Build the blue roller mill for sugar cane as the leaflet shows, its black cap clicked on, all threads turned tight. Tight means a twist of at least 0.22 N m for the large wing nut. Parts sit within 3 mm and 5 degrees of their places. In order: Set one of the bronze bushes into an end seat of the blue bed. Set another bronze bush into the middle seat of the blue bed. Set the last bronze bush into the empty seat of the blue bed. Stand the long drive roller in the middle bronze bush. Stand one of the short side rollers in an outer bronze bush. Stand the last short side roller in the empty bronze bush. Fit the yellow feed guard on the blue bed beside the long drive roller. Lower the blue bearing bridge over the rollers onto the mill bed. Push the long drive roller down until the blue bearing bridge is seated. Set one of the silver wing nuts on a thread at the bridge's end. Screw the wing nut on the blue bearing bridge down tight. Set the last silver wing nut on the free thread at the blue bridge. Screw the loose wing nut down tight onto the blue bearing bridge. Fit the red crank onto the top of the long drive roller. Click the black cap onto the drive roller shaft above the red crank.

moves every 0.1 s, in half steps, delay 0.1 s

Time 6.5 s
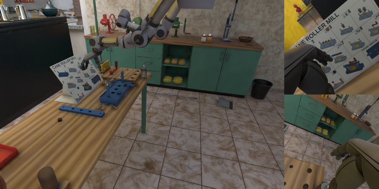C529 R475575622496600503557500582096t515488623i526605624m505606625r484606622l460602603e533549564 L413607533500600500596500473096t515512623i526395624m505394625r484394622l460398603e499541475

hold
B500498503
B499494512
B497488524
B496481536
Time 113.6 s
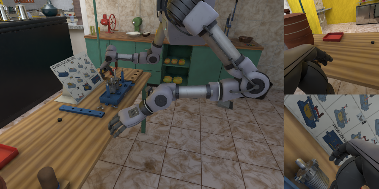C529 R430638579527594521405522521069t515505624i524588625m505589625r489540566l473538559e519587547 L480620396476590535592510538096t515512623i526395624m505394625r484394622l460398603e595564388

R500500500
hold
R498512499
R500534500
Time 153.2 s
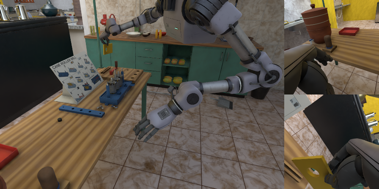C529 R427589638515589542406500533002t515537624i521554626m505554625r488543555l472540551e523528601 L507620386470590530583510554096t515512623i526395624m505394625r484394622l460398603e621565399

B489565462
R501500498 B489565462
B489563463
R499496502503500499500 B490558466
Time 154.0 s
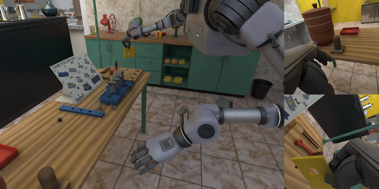C529 R472589616522589540413500549002t515537624i521554626m505554624r488543555l472540551e561528562 L506619353476590535592510539096t515512623i526395624m505394625r484394622l460398603e621564345

hold
hold
hold
hold
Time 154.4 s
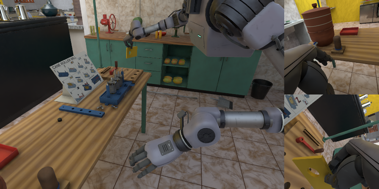C529 R473589615523589540413500550002t515537624i521554626m505553624r488543555l472540551e561528561 L506620353476590535592510538096t515512623i526395624m505394625r484394622l460398603e620564345

hold
hold
R494502472500498500500
R491508440500494500500
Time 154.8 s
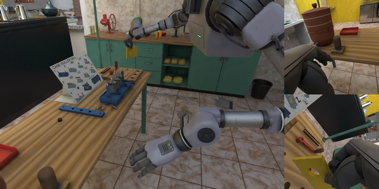C529 R474589615523589540413500550002t515537624i521554626m505553624r488543555l472540551e561527561 L506620352476590535592510538096t515512623i526395624m505394625r484394622l460398603e620564344

R487512412500492500500
R485514400500492500500
R483516392500490500500
R482516389500490500500
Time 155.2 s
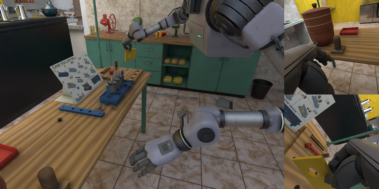C529 R471592596520589541411500545002t515537624i521554626m505553624r488543555l472540551e564534559 L506620353476590535592510538096t515512623i526395624m505394625r484394622l460398603e620565345

R489516394500490500500
R498524395500492500500
R516536404501492498500
R528548407498492499500
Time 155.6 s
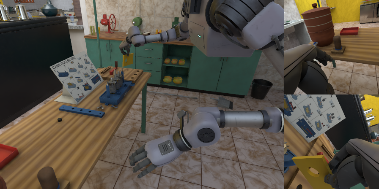C529 R469596574517589542408499539002t515537624i521554626m505553624r488543555l472540551e566556548 L506620352476590535592510538096t515512623i526395624m505394625r484394622l460398603e620565345

R517556414498492499500
R497562415500492500500
R477562412500492500500
R471562411500492500500
